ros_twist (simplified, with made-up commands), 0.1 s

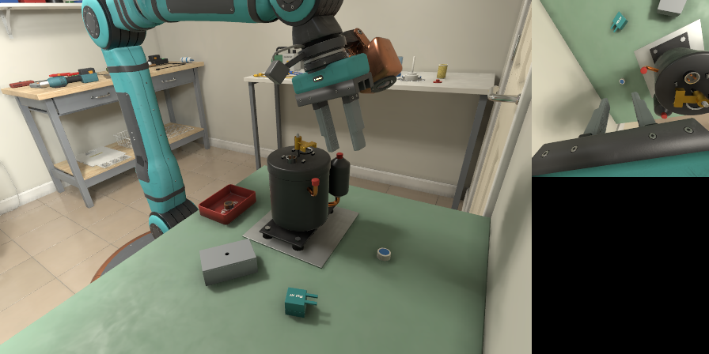R 579 -242 227, 27 -13 -95, -79 54 -30, 39. Camera 572 -703 407, -24 86 -46, 97 23 -7

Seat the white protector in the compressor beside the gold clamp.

twist: {linear: {x: 0.138, y: -0.014, z: -0.191}, angular: {x: 0.16, y: 0.24, z: 0.00}}
gripper: {position: 0.039}
